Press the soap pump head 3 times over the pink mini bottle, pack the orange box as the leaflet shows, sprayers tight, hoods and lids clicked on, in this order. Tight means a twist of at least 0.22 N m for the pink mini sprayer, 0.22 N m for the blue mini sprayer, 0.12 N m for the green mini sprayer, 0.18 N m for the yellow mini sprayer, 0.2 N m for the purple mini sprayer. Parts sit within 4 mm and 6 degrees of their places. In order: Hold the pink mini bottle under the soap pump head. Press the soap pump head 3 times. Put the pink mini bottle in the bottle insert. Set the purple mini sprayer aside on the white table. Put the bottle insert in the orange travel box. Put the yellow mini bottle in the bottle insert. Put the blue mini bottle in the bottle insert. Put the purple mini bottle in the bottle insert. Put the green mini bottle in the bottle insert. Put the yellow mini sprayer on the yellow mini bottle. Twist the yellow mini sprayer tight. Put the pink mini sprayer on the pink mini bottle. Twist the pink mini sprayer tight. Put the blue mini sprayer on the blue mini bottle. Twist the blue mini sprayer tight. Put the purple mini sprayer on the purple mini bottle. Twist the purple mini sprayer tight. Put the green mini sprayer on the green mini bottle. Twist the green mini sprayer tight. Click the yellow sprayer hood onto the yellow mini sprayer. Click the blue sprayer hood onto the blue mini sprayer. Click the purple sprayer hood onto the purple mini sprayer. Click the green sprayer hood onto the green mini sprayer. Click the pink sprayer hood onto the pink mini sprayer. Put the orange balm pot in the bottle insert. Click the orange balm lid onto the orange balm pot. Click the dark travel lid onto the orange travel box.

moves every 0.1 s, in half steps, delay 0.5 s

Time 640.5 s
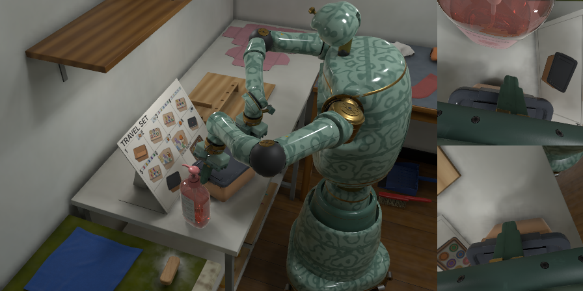C539 R521763567491599508575512435000e535688631 L480760520470594484425487564000e527689465

hold
R492510494500500500500
hold
hold
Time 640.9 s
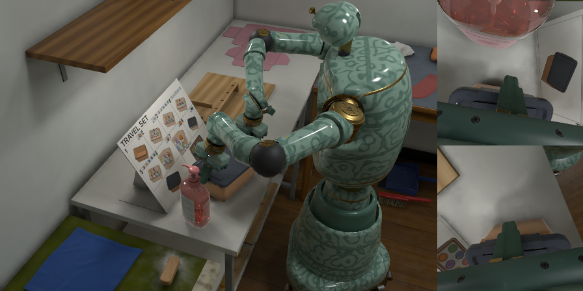C539 R521763567491599508575512435000e535688631 L480760520470594484425487564000e527689465

hold
hold
hold
hold
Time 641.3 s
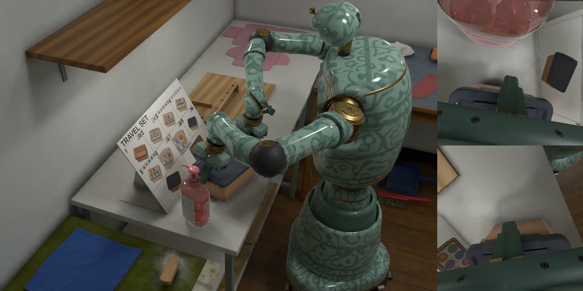C539 R521763567491599508575512435000e535688632 L480760520470594484425487564000e527689465

hold
hold
hold
hold
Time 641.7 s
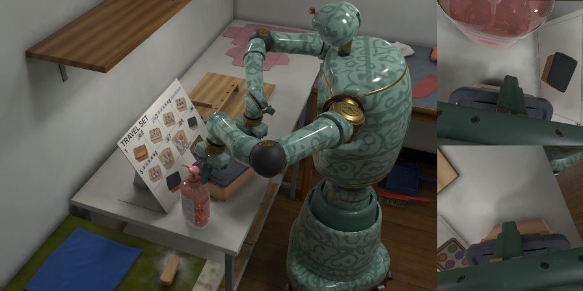C539 R521763567491599508575512435000e535688632 L480760520470594484425486564000e527689465

hold
hold
hold
hold
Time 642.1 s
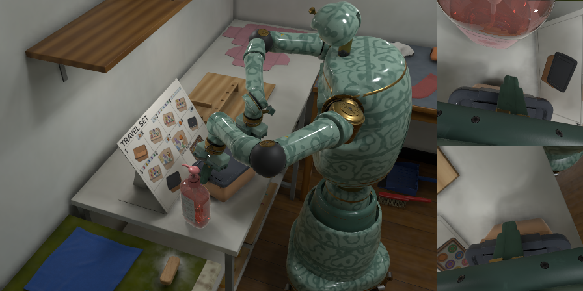C539 R521763567491599508575512435000e535688632 L480760520470594484425486564000e527689465

hold
hold
hold
hold
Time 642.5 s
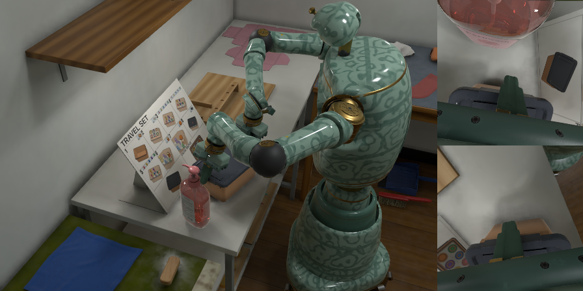C539 R521763567491599508575512435000e535688632 L480760520470594484425486564000e527689465

hold
hold
hold
hold
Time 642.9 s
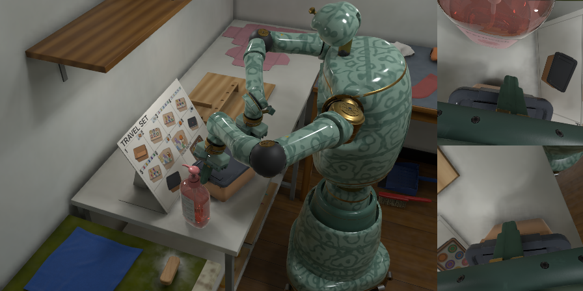C539 R521763567491599508575512435000e535688632 L480760520470594484425486564000e527689465

hold
hold
hold
hold
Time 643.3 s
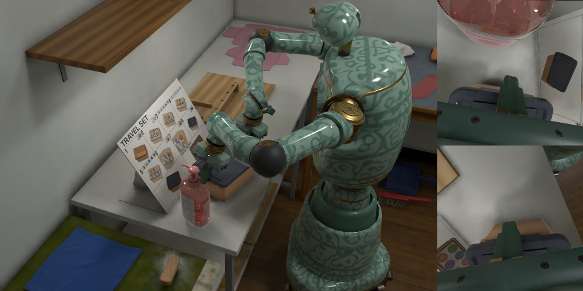C539 R521763567491599508575512435000e535688632 L480760520470594484425486564000e527689465

hold
hold
hold
hold
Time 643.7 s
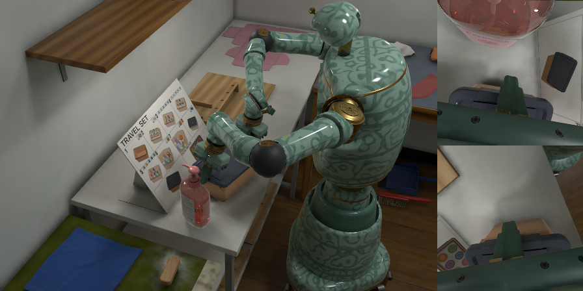C539 R521763567491599508575512435000e535688632 L480760520470594484425486564000e527689465

hold
hold
hold
hold
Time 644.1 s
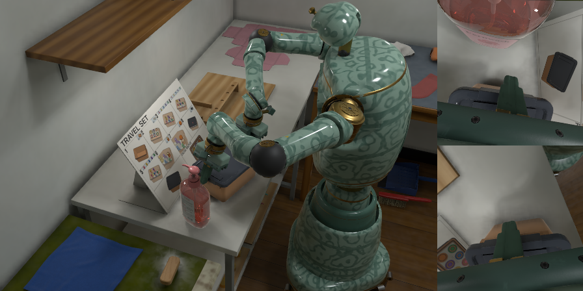C539 R521763567491599508575512435000e535688632 L480760520470594484425486564000e527689465

hold
hold
hold
hold
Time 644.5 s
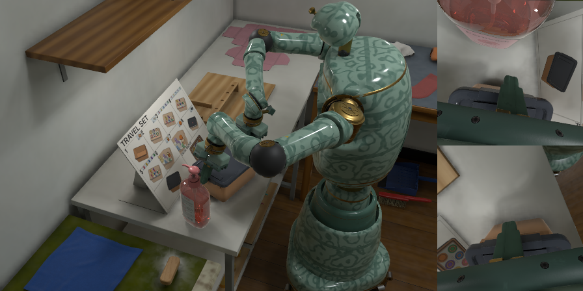C539 R521763567491599508575512435000e535688632 L480760520470594484425486564000e527689465

hold
hold
hold
hold
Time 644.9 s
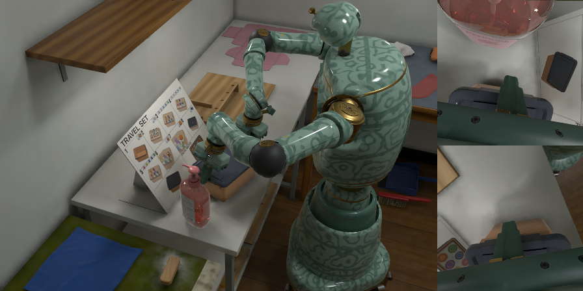C539 R521763567491599508575512435000e535688632 L480760520470594484425486564000e527689465

hold
hold
R492508494
R492506494 L511514510
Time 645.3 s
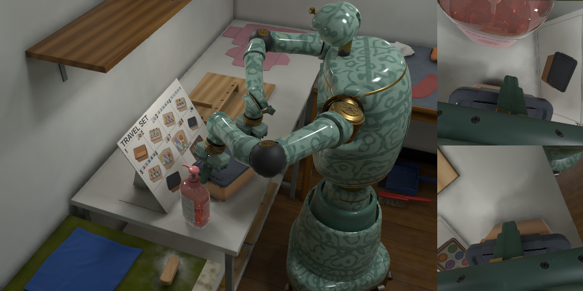C539 R521763567491599508575512435000e535688632 L480760520470594484425486564000e527689465

R492502494 L511508510
R490496493 L511502510
R490492493 L511496510
R493488492 L511490510
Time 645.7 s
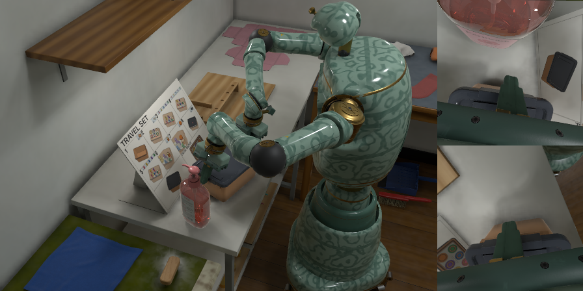C539 R521763567491599508575512435000e535688632 L480760520470594484425486564000e527689465

R493486492 L513488511
R495488493 L513490511
R493492492
hold
